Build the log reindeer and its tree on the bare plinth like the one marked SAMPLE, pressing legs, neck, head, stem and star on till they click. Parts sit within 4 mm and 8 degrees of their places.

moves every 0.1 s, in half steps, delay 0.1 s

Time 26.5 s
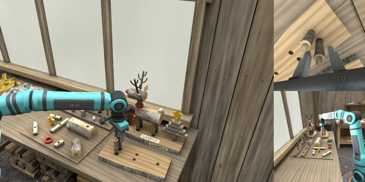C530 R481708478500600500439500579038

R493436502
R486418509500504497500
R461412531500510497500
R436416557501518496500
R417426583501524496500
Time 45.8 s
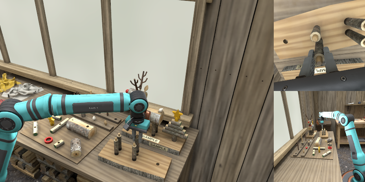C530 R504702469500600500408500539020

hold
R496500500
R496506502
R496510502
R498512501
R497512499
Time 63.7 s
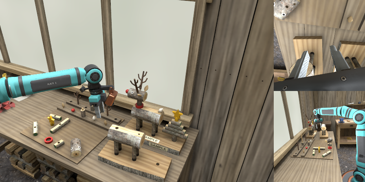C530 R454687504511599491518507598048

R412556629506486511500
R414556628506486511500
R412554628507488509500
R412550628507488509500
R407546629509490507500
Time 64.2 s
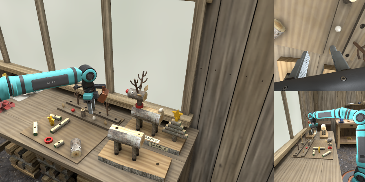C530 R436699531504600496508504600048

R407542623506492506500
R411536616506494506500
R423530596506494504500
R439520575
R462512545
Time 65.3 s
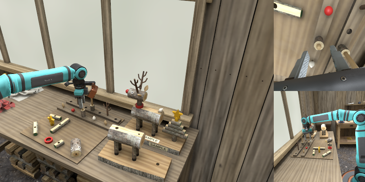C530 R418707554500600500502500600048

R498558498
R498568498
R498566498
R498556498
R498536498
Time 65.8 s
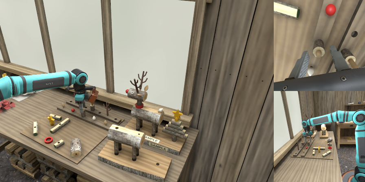C530 R418717554500600500502500600048

hold
R498506500
hold
R498498500500500500460
R498498498500500500460
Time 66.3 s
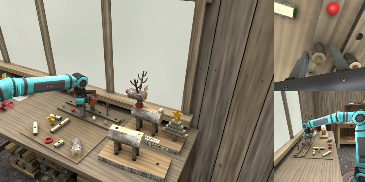C530 R418722554500600500502500600048

R498496498500500500462
hold
hold
hold
R498482500
R500464496
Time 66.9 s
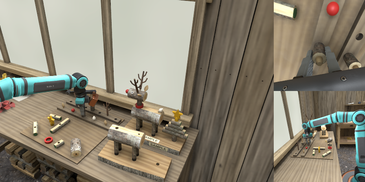C530 R418722554500600500502500600027

R512450480
R525442457500498500500
R544438429500496500500
R558432409
R568426395498494500500
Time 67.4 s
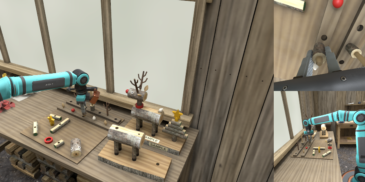C530 R422713548500600500501500600027

R571424389498494500500
R571422390498494500500
R570420390498494500500
R571418391498494500500
R570416389498492500500
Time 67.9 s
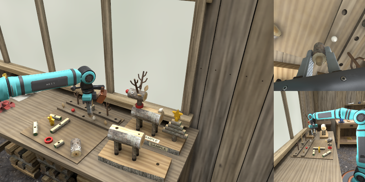C530 R438697526500600500497500600027

R571416390
R572416391498492500500
R573418391
R574420392498494500500
R577424393498494500500
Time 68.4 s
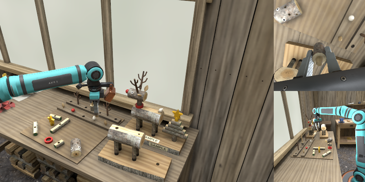C530 R451683507499600499493501600027

R580428391500492500500
R585440390
R590452390500494498500
R591474395500496498500
R587494405500496498500
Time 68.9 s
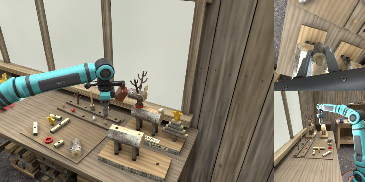C530 R467671486499600500489500599027

R569512427
R548520449500498498500
R525516473
hold
hold
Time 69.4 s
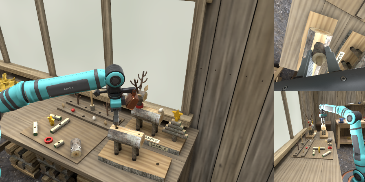C530 R479674475500600500487500599027

hold
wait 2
R498502498
R498506498502500498500
R498510498
R496510498502500496500
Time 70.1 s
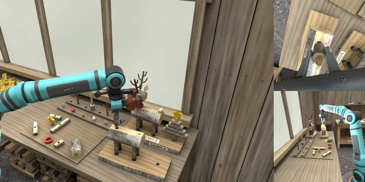C530 R479675474500600500487500599027

R496512498
R496512498
R496512499
R496512499
R496512499
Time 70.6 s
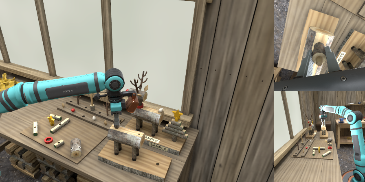C530 R479678474502600501487499599027

R498512500
R498514500
R498514500
R496512499
R496516499
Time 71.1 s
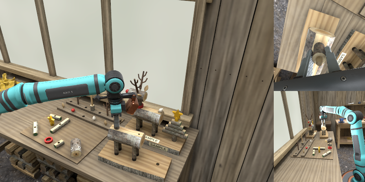C530 R479680474502600501487499599027

R498520500
R498524500
R498496500500500500500
hold
hold
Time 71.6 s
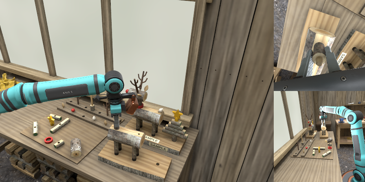C530 R479680474502600501487500599027

R496496499
hold
hold
R496496499500500500517
R496496499500500502500
hold
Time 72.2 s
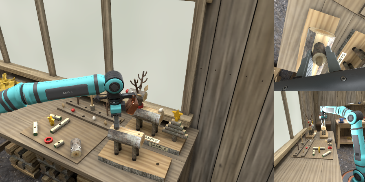C530 R479680474502600501487499599044

hold
hold
hold
R498482500
R496466499
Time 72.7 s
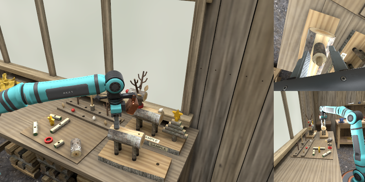C530 R479680474501600501487499599044

R494440499
R484428500500496500500
R447444501500490500500
R408474506500482502500
R375506512498474502500
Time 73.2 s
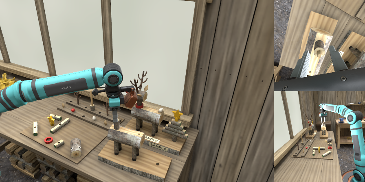C530 R476671474501600501485499599044

R359526519498470502522
R358542524497466504500
R359550529497464503500
R363556533499462504500
R365562535499460504500
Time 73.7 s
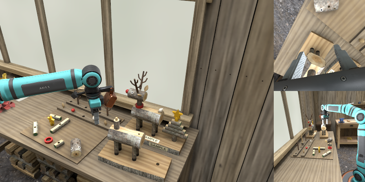C530 R450677478500600499465501594066

R369566540499458502500
R372572542501456503500
R375574542501456503500
R378578542501456503500
R380580542502454501500
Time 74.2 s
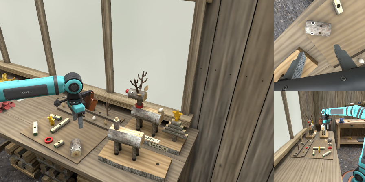C530 R424692487498600498438500578066

R380582542502454501500
R379582542503454500500
R379582540503454500500
R378582537503454500500
R377580533503456500500
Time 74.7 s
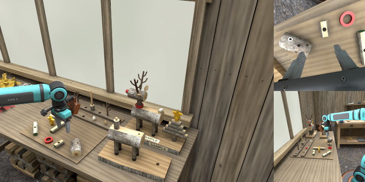C530 R403707494499600498419500558066

R379574528504458499500
R386566523504462500500
R404552515504470500500
R425538509504478500500
R453522506503486501500
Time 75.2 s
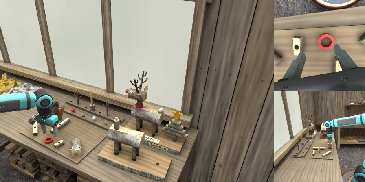C530 R382720499500600500407500536066

R475512501
hold
hold
hold
hold
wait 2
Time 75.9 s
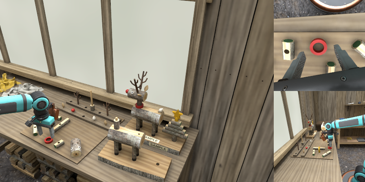C530 R378722500499600500405499531066

hold
R499498498
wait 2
R502510499
R504522499
R504536501499500498500
R502544499
R500542500
R500536500
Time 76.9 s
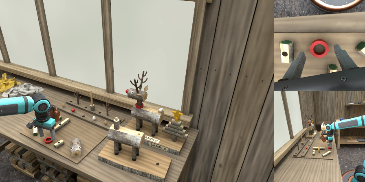C530 R379728500500600500405500531066

R499522498
hold
hold
hold
R499498498500500500460
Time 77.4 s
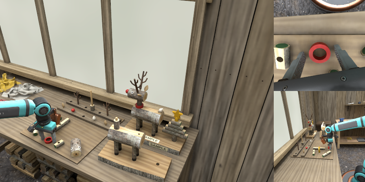C530 R379732500500600500405500531066

R500498500500500500460
R499498498500500500460
R497498499500500500490
R497498499500500500490
R497498499500500500490
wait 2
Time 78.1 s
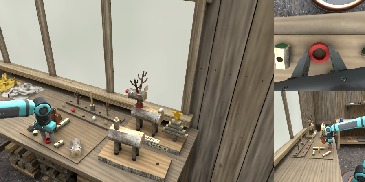C530 R379732500500600500405500531041

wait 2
R508482498502498499500
R520464498502494499500
R542438495503486501500
R562420491501478502500
R581404486501470504500
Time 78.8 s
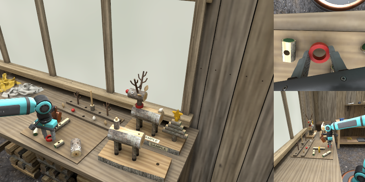C530 R382726500500600501404499527041

R592396481501466504500
R597390476503464503500
R599390474502464502500
R601392471504464501500
R602394470504462502500
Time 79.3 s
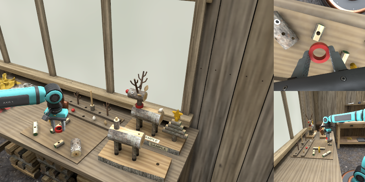C530 R400707496497600502400497505041

R605396467504462504500
R607398466504460504500
R609402464504460502500
R609406463506460503500
R613408461506458503500
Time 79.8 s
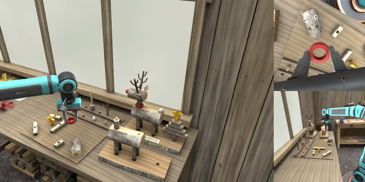C530 R420687490494600504402495480041

R614412459507458504500
R618418460508456502500
R621424458508456503500
R626432458510456502500
R630440459510454503500
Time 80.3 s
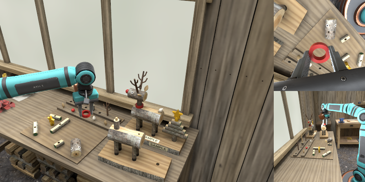C530 R443671483490599507412495453041

R633452461512454502500
R635466462512454503500
R632482464512456501500
R622496470512458502500
R596510478508468500500
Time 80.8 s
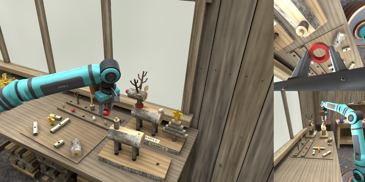C530 R468664476485598511430498429041

R567516487506478500500
R537514495503488500500
hold
hold
hold
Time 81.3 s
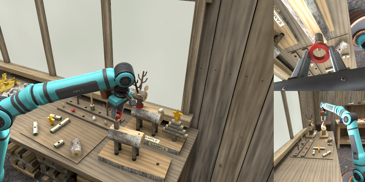C530 R480666474483598513439500421041

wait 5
R494496499
hold
hold
R496500501
R496504501
R494510499
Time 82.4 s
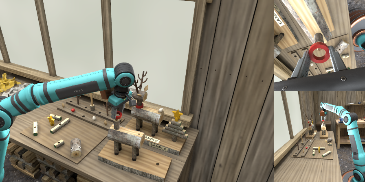C530 R480667474483598513439500420041

R494512499
R496512498
R497512500
R497512500
R497512500
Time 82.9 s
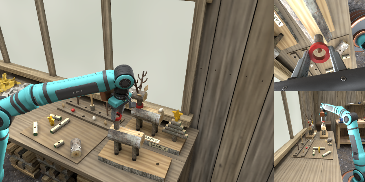C530 R479669474483598513439500420041

R497512500
R497512500
R497512500
R496508501
R493506500499500498500
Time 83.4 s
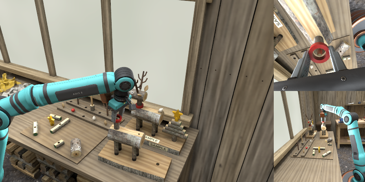C530 R479672474483598513439500420041

hold
R491500502496500495500
R494500502496500491500
R494500502491500484500
R494502502485500481500
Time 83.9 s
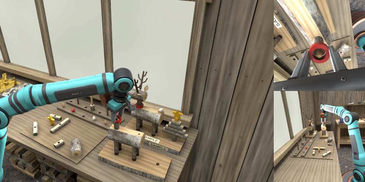C530 R479673474485598511439500420041

R496502501483500478500
R497504500484500479500
R499506498487500483500
R498504497
R499504498495500494500
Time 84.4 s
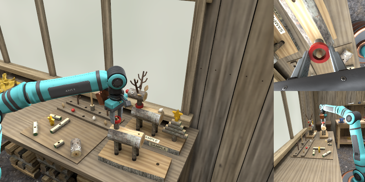C530 R479674474497600502439500421041

hold
hold
hold
R496512501
R496528501
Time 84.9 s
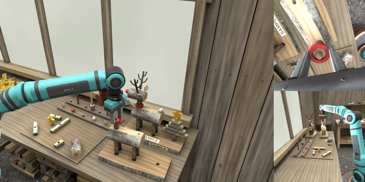C530 R479675474500600500439500421041

R496542501
R497548500
R497542500
R497534500
R496520498
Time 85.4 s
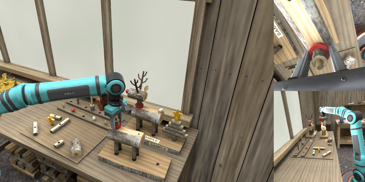C530 R479683474500600500439500421041

hold
hold
R497498500
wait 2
R497498500500500500520
hold
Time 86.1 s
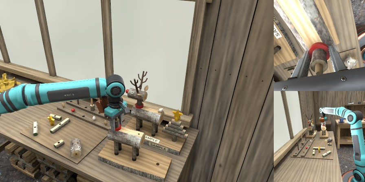C530 R479685474500600500439500421041

hold
hold
R497496500
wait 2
R497478500
R494462502
R475454517500506497500
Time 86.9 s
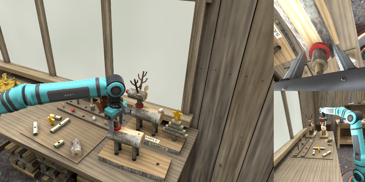C530 R479685474500600500439500421061

R447462533499516496500
R414488546499528496500
R388516549498538494516
R374546541499544496500
R368568527499548496500
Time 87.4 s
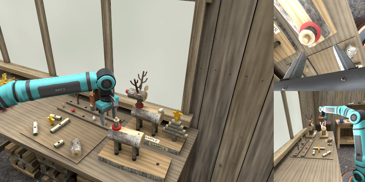C530 R467681481502600499429501430074

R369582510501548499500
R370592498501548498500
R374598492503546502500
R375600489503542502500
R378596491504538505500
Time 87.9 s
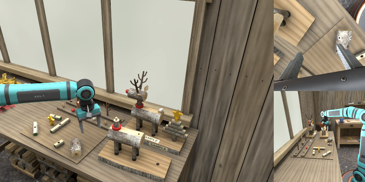C530 R442698483503600498410502456077

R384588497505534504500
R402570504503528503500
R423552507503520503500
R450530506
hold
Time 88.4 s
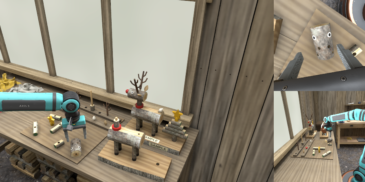C530 R423713483501600500403501474077

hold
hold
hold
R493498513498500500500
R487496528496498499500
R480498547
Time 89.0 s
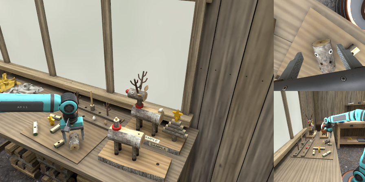C530 R421714484500600500403500475077

R475498558500496500500
R473498557
R477498548
R483498533
R489498516502500501500
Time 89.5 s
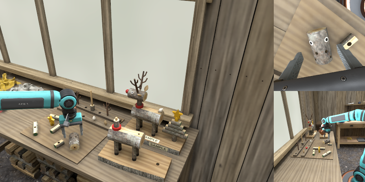C530 R417714493500600499404500474077

hold
R498498501
hold
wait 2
R498518499
R498538499
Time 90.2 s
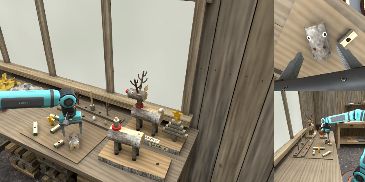C530 R417715495500600500404500474077

R498560499
R498568499
R499566498
R499556498
R498538499
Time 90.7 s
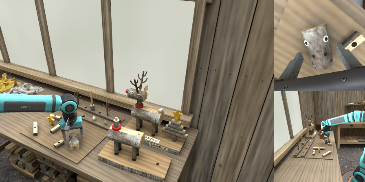C530 R417725495500600500404500474077

hold
R498506499
hold
hold
R498498499500500500460
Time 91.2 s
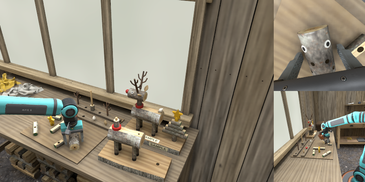C530 R417730495500600500404500474077

R498498499500500500460
R498498499500500500460
R498498499500500500490
R498498499500500500490
R498498499500500500490
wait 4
R505482497500504500500
R516466494500512500500
R531444492500524500500
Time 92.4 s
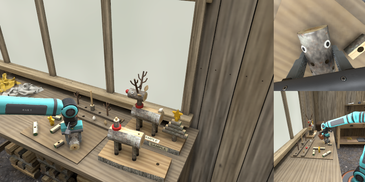C530 R417729495500600500403500474055

R544428488500536500500
R552416485498544500500
R554410483498550500500
R552408482498554500500
R547408484498554500500
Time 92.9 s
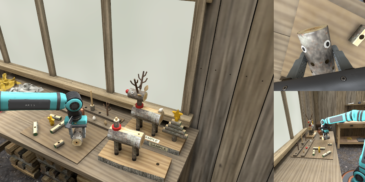C530 R426715493499600499400499499055

R544408483498554500500
R543410483498554500500
R540412485498554498500
R537414484498554499500
R535416484499554498500
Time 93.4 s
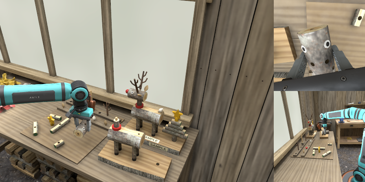C530 R434700490499600499405499531055

R534420484499556498500
R534422483499556498500
R534424482499554498500
R532428483499554498500
R533432483499554498500
